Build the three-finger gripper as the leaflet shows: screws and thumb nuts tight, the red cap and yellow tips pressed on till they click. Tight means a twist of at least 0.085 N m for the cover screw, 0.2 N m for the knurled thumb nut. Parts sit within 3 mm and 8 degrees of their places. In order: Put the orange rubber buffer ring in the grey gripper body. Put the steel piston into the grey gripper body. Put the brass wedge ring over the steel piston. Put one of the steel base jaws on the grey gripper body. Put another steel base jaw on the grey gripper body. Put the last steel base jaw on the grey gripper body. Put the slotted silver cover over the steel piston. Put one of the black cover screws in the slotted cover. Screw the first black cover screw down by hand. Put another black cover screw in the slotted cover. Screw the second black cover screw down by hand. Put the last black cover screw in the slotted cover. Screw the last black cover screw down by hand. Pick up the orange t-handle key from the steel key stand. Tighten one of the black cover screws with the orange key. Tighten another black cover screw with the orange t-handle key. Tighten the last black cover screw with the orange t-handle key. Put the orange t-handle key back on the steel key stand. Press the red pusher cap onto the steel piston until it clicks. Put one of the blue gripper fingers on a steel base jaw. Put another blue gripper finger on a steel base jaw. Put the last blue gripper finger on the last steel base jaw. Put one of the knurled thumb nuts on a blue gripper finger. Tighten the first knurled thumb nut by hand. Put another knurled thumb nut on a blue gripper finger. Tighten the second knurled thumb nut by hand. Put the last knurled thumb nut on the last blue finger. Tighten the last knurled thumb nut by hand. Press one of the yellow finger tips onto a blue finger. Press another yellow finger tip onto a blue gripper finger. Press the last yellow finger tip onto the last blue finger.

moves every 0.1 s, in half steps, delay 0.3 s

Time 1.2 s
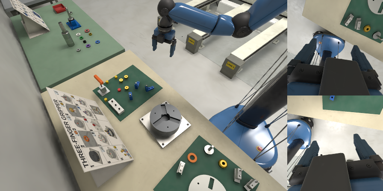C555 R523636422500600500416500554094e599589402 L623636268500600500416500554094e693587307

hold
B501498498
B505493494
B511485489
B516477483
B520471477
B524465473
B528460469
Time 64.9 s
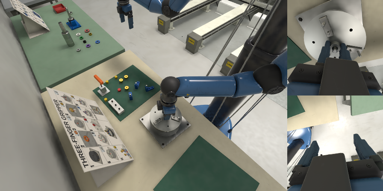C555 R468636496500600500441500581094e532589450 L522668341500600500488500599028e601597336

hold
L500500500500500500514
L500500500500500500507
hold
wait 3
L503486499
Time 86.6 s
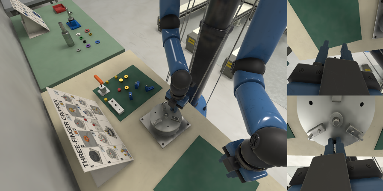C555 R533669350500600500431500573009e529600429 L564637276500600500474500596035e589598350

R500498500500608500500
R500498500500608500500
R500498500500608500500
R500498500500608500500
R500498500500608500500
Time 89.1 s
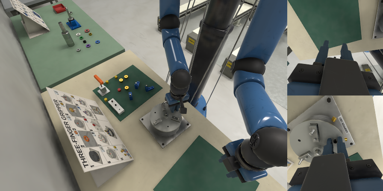C555 R533669349500600499591500542015e529600429 L564637276500600500474500596035e589598350

R499500502499392502500
R499500502500392500500
R500500500500392500500
R500500500500392500500
R502500501500392500500
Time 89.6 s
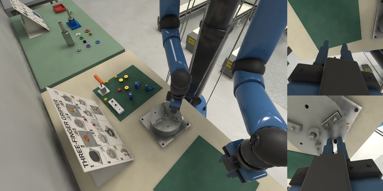C555 R533669349500600499511501599015e529600429 L564637276500600500474500596035e589598350

R500498500500392500500
R500498500499392502500
R500500500499392502500
R502500501500390500500
R500500500500390500500
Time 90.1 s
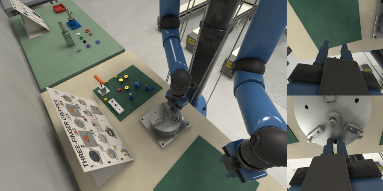C555 R533669349500600500420501560015e529600429 L564637276500600500474500596035e589598350

R500500500500392500500
R500498500500392500500
R500498500500392500500
R499500502499392502500
R499500502499392502500
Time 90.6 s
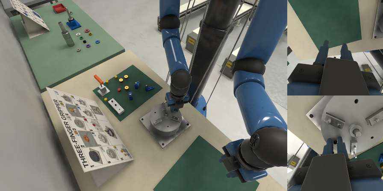C555 R533669349500600500405500470015e529600429 L564637276500600500474500596035e589598350

R500500500500392500500
R500498500500390500500
R500498500498390499500
R500500500500392500500
R500500500500392500500
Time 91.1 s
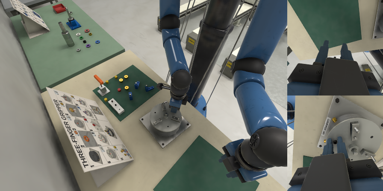C555 R533669349500600500477500403015e529599428 L564637276500600500474500596035e589598350

R502500501500392500500
R499500502500392500500
R500498500498392499500
R500498500498416499500
R499500502499460502500
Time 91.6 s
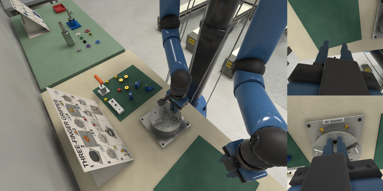C555 R533669349500600500573500432015e529599428 L564637276500600500474500596035e589598350

hold
hold
R500500500500502500493
hold
R500500500
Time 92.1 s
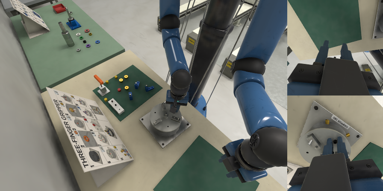C555 R533669349500600500599500484015e529600429 L564637276500600500474500596035e589598350

hold
hold
hold
R502500501501524498497
R502500501501568498500
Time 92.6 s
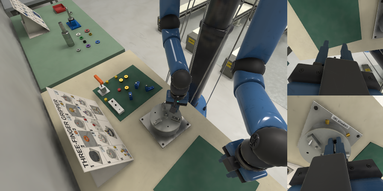C555 R533669349500600500599500483009e529600429 L564637276500600500474500596035e589598350

R500500500500598500500
R500500500500608500500
R502500501500608500500
R502500501500608500500
R502500501500608500500
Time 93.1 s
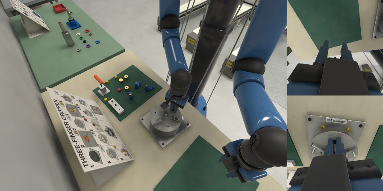C555 R533669349500600500568500427009e529600429 L564637276500600500474500596035e589598350

R502500501501608498500
R503500499501608498500
R503500499500608500500
R503500499500610500500
R501500498501608498500
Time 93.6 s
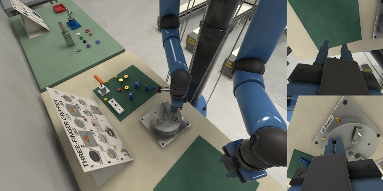C555 R533669350500600500481500402009e529600429 L564637276500600500474500596035e589598350

R501500498501608498500
R501500498500608500500
R501500498500608500500
R501500498500610500500
R501500498500608500500
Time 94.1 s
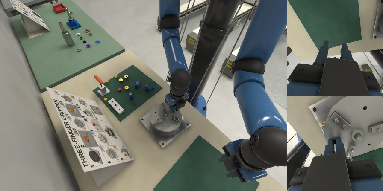C555 R533669350500600500406500467009e529600429 L564637276500600500474500596035e589598350

R501500498498608499500
R501500498498608499500
R501500498500608500500
R501500498500608500500
R501500498500608500500
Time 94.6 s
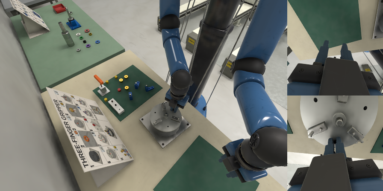C555 R533669350500600500424500565009e529600429 L564637276500600500474500596035e589598350

R501500498498608499500
R500500500498610499500
R500500500501610498500
R500500500501608498500
R500500500500608500500
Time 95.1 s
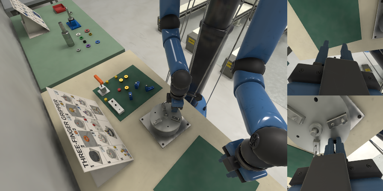C555 R533669350500600500528500596009e529600429 L564637276500600500474500596035e589598350

R500498500500608500500
R500498500500582500500
R500498500500540500500
hold
hold
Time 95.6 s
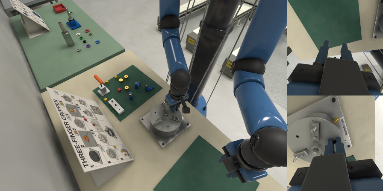C555 R533669349501600500593500537009e528600429 L564637276500600500474500596035e589598350

R500498500500498500506
hold
hold
hold
hold
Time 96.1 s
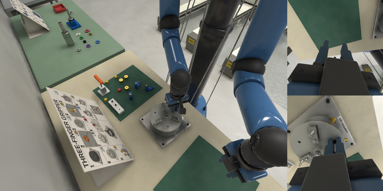C555 R533669349500600500596500528009e528600429 L564637276500600500474500596035e589598350

hold
R502500501500494500500
R502500501499454502500
R500500500499412502500
R499500502500396500500
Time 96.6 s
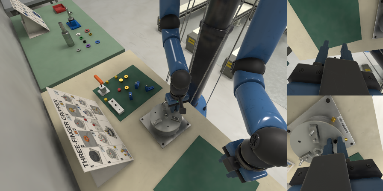C555 R533669349501600500596500529015e528600429 L564637276500600500474500596035e589598350

R500500500500392500500
R500500500500390500500
R500500500500392500500
R500500500500392500500
R500500500500392500500
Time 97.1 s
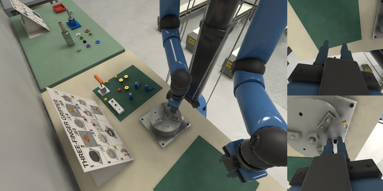C555 R533669349500600500541500591015e529600429 L564637276500600500474500596035e589598350

R500498500500392500500
R500498500500392500500
R500500500500392500500
R499500502500392500500
R499500502500392500500
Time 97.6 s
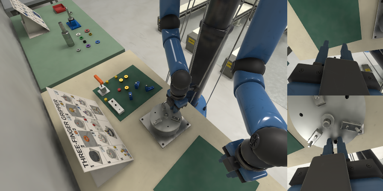C555 R533669349500600500442500581015e529599429 L564637276500600500474500596035e589598350

R500500500500392500500
R500498500500392500500
R502498501498390499500
R502500501497390501500
R500500500499392502500
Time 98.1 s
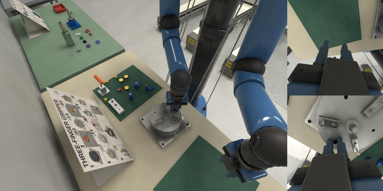C555 R533669349500600500400500491015e529599428 L564637276500600500474500596035e589598350

R500500500500392500500
R500500500500392500500
R499500502499392502500
R500498500499392502500
R500498500500392500500
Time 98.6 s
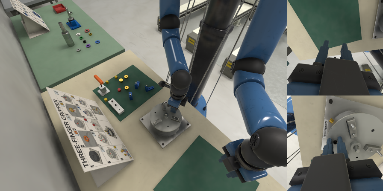C555 R533669349501600500458500409015e529600429 L564637276500600500474500596035e589598350

R500500500500392500500
R500500500500392500500
R500500500500392500500
R500500500500390500500
R500498500498398499500
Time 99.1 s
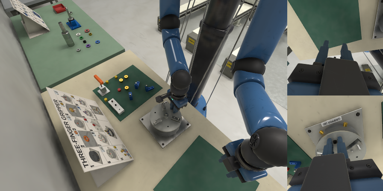C555 R533669349500600500557500418015e529599429 L564637276500600500474500596035e589598350

R500498500498438499500
R499500502
hold
R500500500500500500493
hold
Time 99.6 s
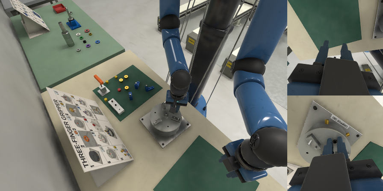C555 R533669349500600499599499484015e529600429 L564637276500600500474500596035e589598350

hold
hold
R502500501
hold
R502500501500508500497
R502500501500546500500
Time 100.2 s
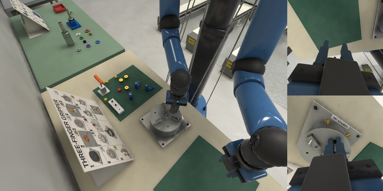C555 R533669349500600500599500484009e529600429 L564637276500600500474500596035e589598350

R502500501500588500500
R502500501500606500500
R502500501501608498500
R502500501501610498500
R502500501500610500500
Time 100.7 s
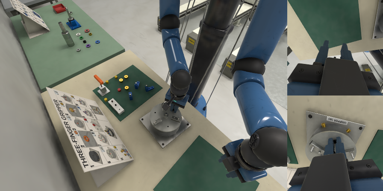C555 R533669349500600499582500442009e529600429 L564637276500600500474500596035e589598350

R502500501500608500500
R503500499501608498500
R503500499501610498500
R503500499501610498500
R503500499500610500500
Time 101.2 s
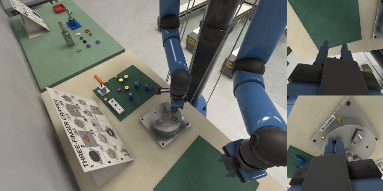C555 R533669350500600500482500402009e529600429 L564637276500600500474500596035e589598350

R503500499500610500500
R503500499501608498500
R503500499501610498500
R501500498500610500500
R501500498500608500500
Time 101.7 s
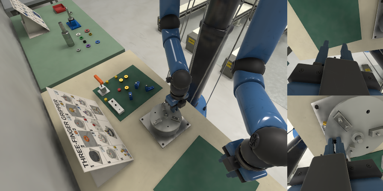C555 R533669350500600500410500457009e529600429 L564637276500600500474500596035e589598350

R501500498498608499500
R501500498498610499500
R501500498500610500500
R501500498501608498500
R501500498498608499500
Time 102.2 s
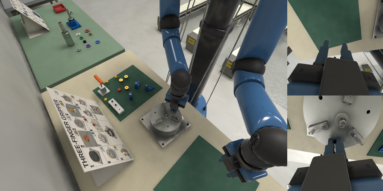C555 R533669350500600500417500556009e529600429 L564637276500600500474500596035e589598350

R501500498500608500500
R500500500500608500500
R500500500500608500500
R500500500500608500500
R500500500500608500500
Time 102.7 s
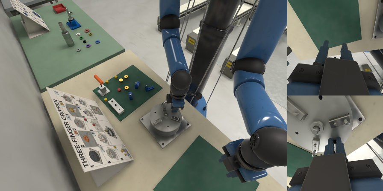C555 R533669350500600500518500598009e529599428 L564637276500600500474500596035e589598350

R500500500498608499500
R500500500500602500500
R500500500500562500500
R500498500500520500500
hold
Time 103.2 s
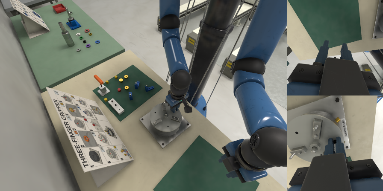C555 R533669349500600500589500545009e529600429 L564637276500600500474500596035e589598350

hold
R500498500500500500506
hold
hold
hold
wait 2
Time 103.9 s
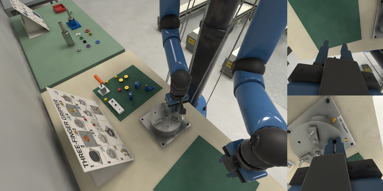C555 R533669349500600500596500527009e529599429 L564637276500600500474500596035e589598350

R502500501500474500500
R502500501500430500500
R500500500500402500500
R500500500500394500500
R500500500498392499500
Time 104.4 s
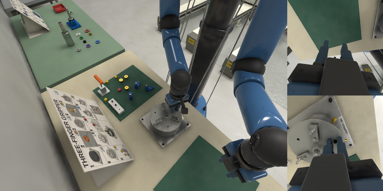C555 R533669349500600500586500551015e529599428 L564637276500600500474500596035e589598350

R500500500498390499500
R499500502500392500500
R499500502499392502500
R500500500499392502500
R500500500500392500500
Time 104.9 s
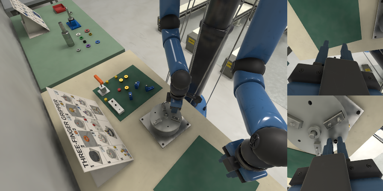C555 R533669349500600500511500599015e529600429 L564637276500600500474500596035e589598350

R500498500500390500500
R500498500500392500500
R500500500500392500500
R500500500500392500500
R500500500500392500500
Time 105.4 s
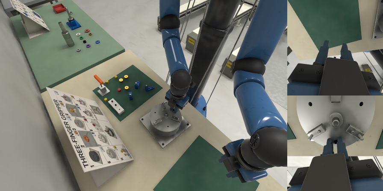C555 R533669349500600499419500559015e529600429 L564637276500600500474500596035e589598350

R499500502499392502500
R499498502499392502500
R502498501500390500500
R502500501500390500500
R500500500500392500500
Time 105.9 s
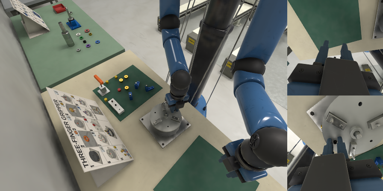C555 R533669349500600500408500461015e529600429 L564637276500600500474500596035e589598350

R500500500500392500500
R500500500500392500500
R500500500498392499500
R500498500498392499500
R499498502499392502500
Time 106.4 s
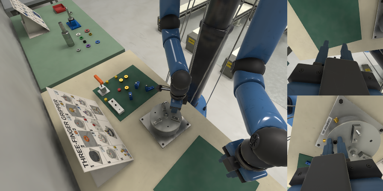C555 R533669349500600500488500401015e529599428 L564637276500600500474500596035e589598350

R500500500499392502500
R500500500500390500500
R500500500500390500500
R500500500500416500500
R500498500500462500500
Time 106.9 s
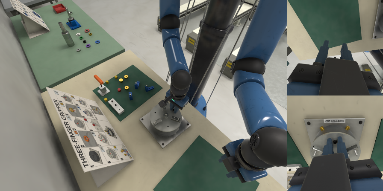C555 R533669349500600500586500448015e529599428 L564637276500600500474500596035e589598350

hold
hold
R499500502498500499493
R500502500
R500502500500500500500
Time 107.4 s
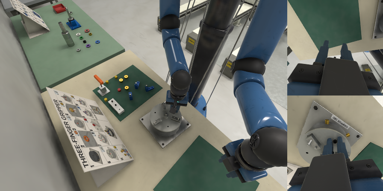C555 R533669349500600500599500484015e529599428 L564637276500600500474500596035e589598350

hold
hold
R502500501500500500497
R502500501500526500500
R502500501500570500500
R502500501500598500500
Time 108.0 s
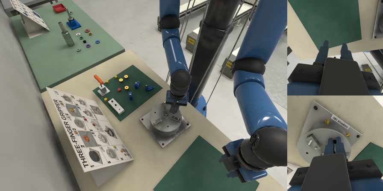C555 R533669349500600500599500484009e529600429 L564637276500600500474500596035e589598350

R502500501501606498500
R502500501501608498500
R502500501500610500500
R502500501500608500500
R502500501501608498500
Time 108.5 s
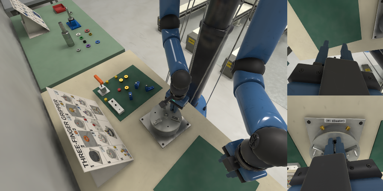C555 R533669349500600499568500427009e529600429 L564637276500600500474500596035e589598350

R503500499501608498500
R503500499501608498500
R503500499500608500500
R503500499500608500500
R503500499501610498500
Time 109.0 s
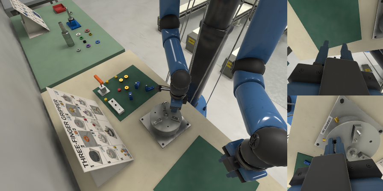C555 R533669350500600500461500408009e529600429 L564637276500600500474500596035e589598350

R503500499501610498500
R501500498500608500500
R501500498498608499500
R501500498498608499500
R501500498501608498500
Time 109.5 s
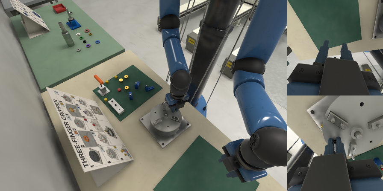C555 R533669350500600500401500487009e529599429 L564637276500600500474500596035e589598350

R501500498501608498500
R501500498500608500500
R501500498500608500500
R501500498500610500500
R501500498498610499500
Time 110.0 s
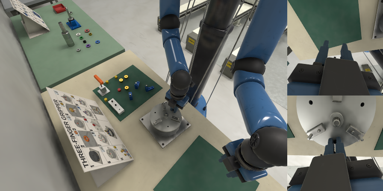C555 R533669350500600500439500579009e529599428 L564637276500600500474500596035e589598350

R500500500498608499500
R500500500500608500500
R500500500500608500500
R500500500500608500500
R500500500500608500500
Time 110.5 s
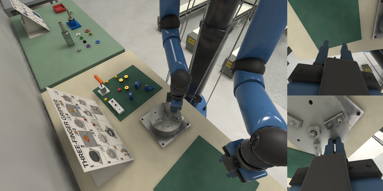C555 R533669349500600500538500593009e529600429 L564637276500600500474500596035e589598350

R500500500500584500500
R500498500500540500500
hold
hold
R500498500500498500507
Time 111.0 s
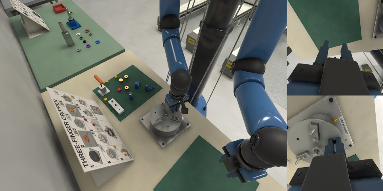C555 R533670349500600500596500529009e529600429 L564637276500600500474500596035e589598350

hold
hold
hold
hold
hold
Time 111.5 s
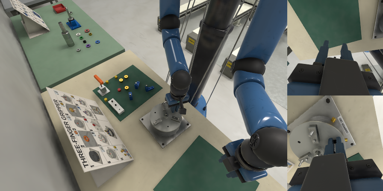C555 R533670349500600500596500528009e529600429 L564637276500600500474500596035e589598350

R502500501500494500500
R502500501500456500500
R500500500500414500500
R499500502500398500500
R499500502500396500500
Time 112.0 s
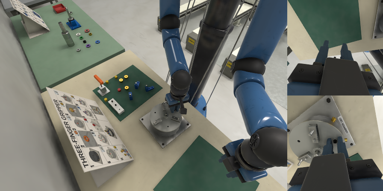C555 R534669349500600500591500542016e529599429 L564637276500600500474500596035e589598350

R500500500500394500500
R500500500500394500500
R500500500500394500500
R500500500500394500500
R500498500500394500500
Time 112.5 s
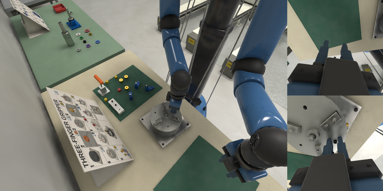C555 R533669349500600500524500597016e529599429 L564637276500600500474500596035e589598350

R500498500500394500500
R500500500500394500500
R500500500500394500500
R500500500500394500500
R500500500500394500500
